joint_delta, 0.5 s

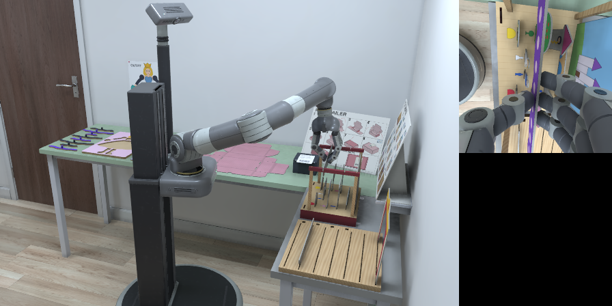R joints 44 67 100 94 -113 117 27, 639 66 228, 14 -4 -99, 97 -21 15, 1, tips 0 -13 176, 30 12 178, 0 11 178, -30 10 178. Torso joints 646. Base. Camera 389 -1636 858, -9 93 -35, 100 10 0

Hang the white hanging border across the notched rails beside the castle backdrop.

R499500498499500501499512t500494500i500504500m500506500r500507500 B500500500
